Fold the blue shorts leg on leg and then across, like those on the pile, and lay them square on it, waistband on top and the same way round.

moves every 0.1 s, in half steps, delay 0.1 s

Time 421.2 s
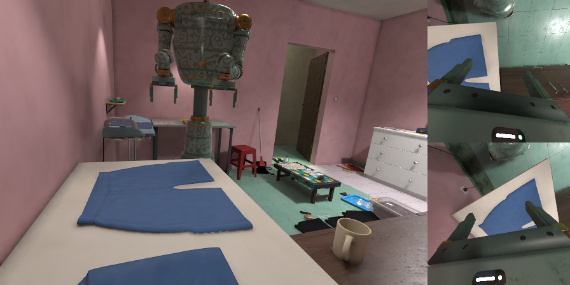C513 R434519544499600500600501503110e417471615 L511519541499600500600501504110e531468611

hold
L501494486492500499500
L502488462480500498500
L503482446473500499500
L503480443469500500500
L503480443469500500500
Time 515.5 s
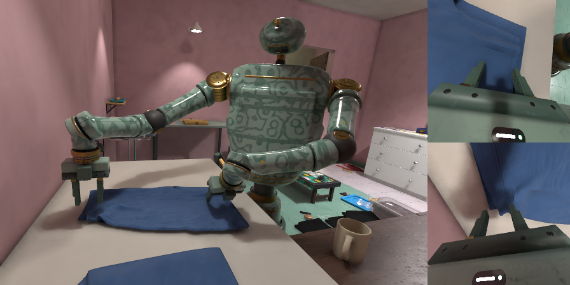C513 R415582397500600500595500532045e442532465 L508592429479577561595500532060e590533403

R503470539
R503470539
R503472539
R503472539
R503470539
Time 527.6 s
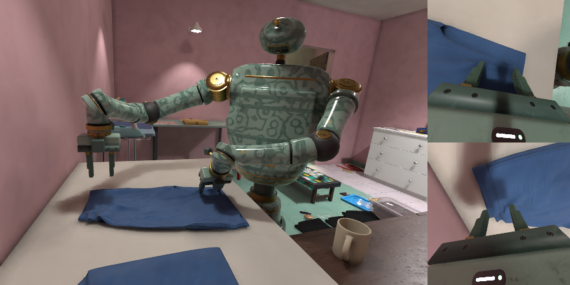C513 R416570413500600500595500532045e434527482 L501594450481581556595500532060e581534410

L495500519
L495500519
L495500519
L495500519
L495500519
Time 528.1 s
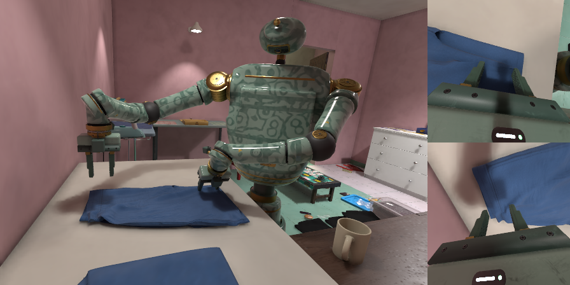C513 R416570413500600500595500532045e434527482 L500594455481581556595500532060e580534411

L495500519
L495500519
L495500519
L497490513501500502500
L501478502505500503500
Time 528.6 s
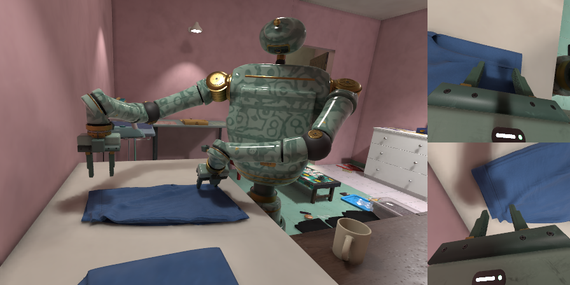C513 R416570413500600500595500532045e434527482 L498594460481581556595500532060e578534413

L505470496508500504500
L506468495510500502500
L503478497
L502490499
L500498500
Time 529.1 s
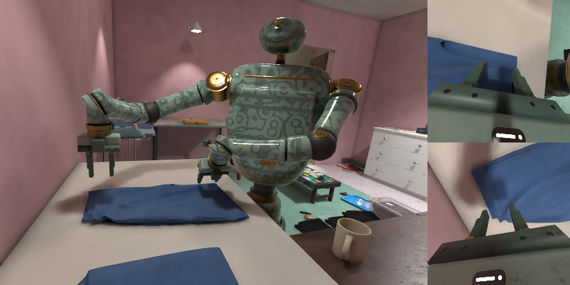C513 R416569413500600500595500532045e434527482 L499587459480577560595500532060e580533410

hold
hold
hold
L508480491501502502500
L516460479
L520450474
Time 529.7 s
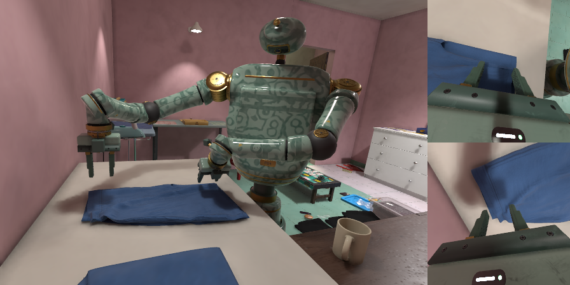C513 R416570413500600500595500532045e434527482 L500585458480577561595500532060e582532407

L517452473
L518452475
L518452475500500500500
L520450471495498504500
L522446469490496510500
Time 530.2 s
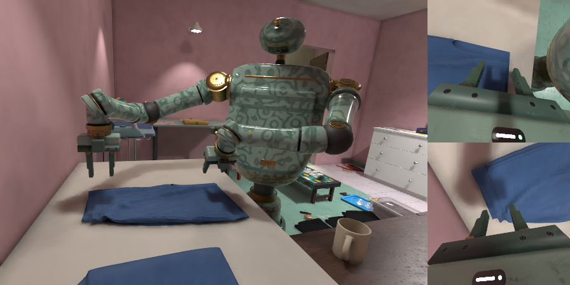C513 R416570413500600500595500532045e434527482 L505572450479577560595501532060e588524400

L523446468487494513500
L525446467485494513500
L523446468485494513500
L523446468486494511500
L523446468486494511500
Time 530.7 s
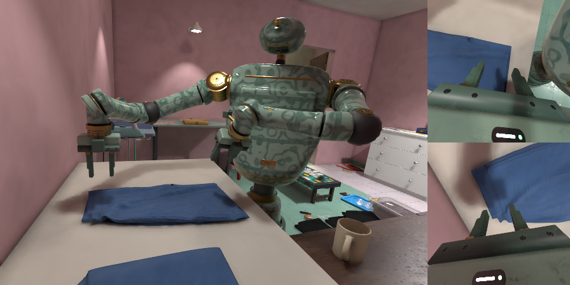C513 R416570413500600500595500532045e434527482 L511557441466581548592516536060e600513391

L523446468486494511500
L524446470486496511500
L523446468486496511500
L525446467486494511500e541470490
L522450469486494511500
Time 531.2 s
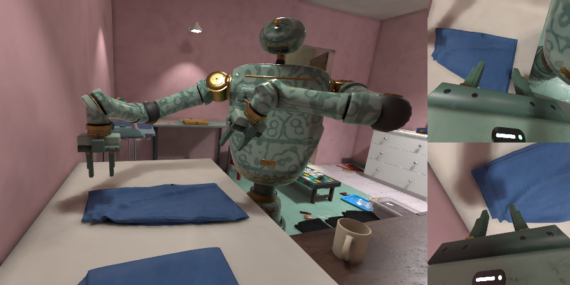C513 R416570413500600500595500532045e434527482 L517543432455582535587531538060e611503387

L515470483
L505488496
L500498500500500500500
hold
hold
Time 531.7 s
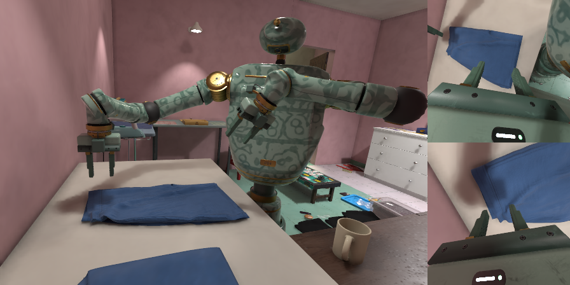C513 R416570413500600500595500532045e434527482 L520537429451582530585537538060e614501387

R500498500 B499500501
B498499502
R499500498500502500500 B496498503
R496498498 B494497505
R496498498500502500500 B492497506
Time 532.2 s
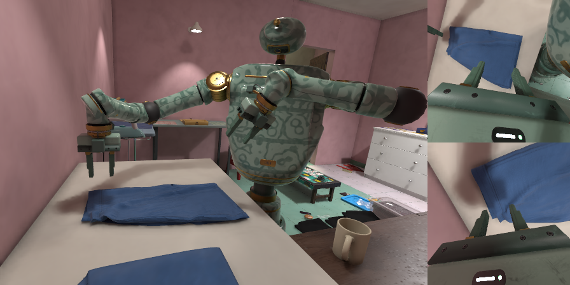C513 R416570412500600500595500532045e434527482 L520537430451582530585537539060e615501389

R496498498500504500500 B491496507
R495500497 B490496508
R493500495500504500500 B489495510
R493498495 B487495510
R493498495498504501500 B486494511
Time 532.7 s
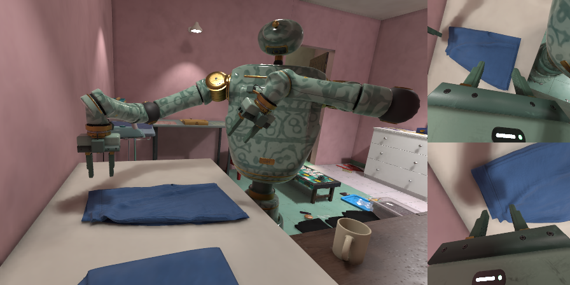C513 R416570412500600500595500532045e434527482 L521537434450582528583537541060e617501397

R493498495498504501500 B486494511
R492498494500506500500 B486494512
R491500492500506500500 B485494512
R492498494500504500500 B485493512
R492498496500504500500 B485493512
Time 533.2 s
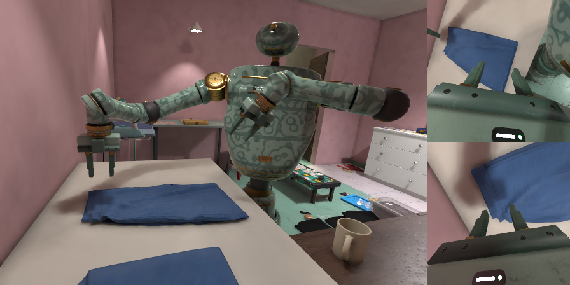C513 R416570412500600500595500532045e434527482 L522537441449582526582537545060e620501408

R491498495500504500500 B485494512
R492500494500504500500 L500500500 B486494512
R495498494498504501500 B487494511
R492500494498504501500 B488495510
R492500496500504500500 B489496509
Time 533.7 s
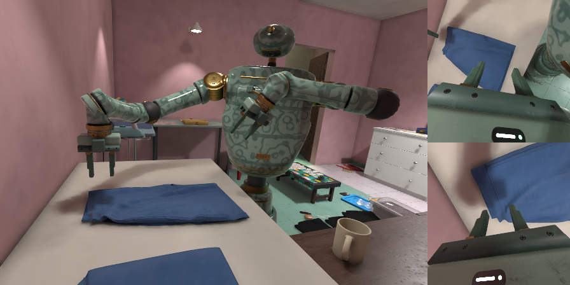C513 R416569412500600500595500533045e434527482 L523537447448582524580537548060e622501418

R495498497500504500500 B490496508
R496498495 B491496507
R497500497500502500500 B492497506
R497500497 B494497505
R499498498500502500500 B496498503
